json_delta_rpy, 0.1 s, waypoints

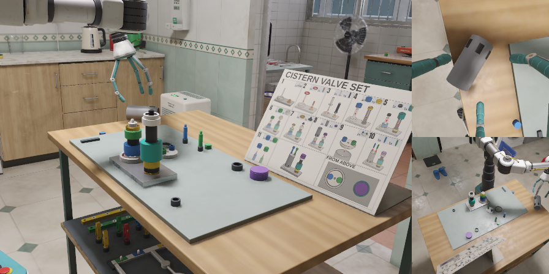R 643 -105 911, 16 -27 -95, -83 -55 2, 109, tips 0 -61 200, 53 31 200, -53 30 200. Base. Camera -410 -1216 1240, 76 57 -31, 61 -80 3

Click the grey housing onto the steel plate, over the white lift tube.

{"arm": {"position": {"x": 8.5, "y": 0.7, "z": -18.3}, "rotation": {"roll": -0.4, "pitch": -1.5, "yaw": -0.4}, "thumb": {"thumb_x": 0.0, "thumb_y": -0.2, "thumb_z": 0.0}, "index": {"index_x": 0.3, "index_y": 0.2, "index_z": 0.0}, "middle": {"middle_x": -0.3, "middle_y": 0.1, "middle_z": 0.0}}, "base": {"forward": 0.0, "left": 0.2, "turn_left": 0.0}}
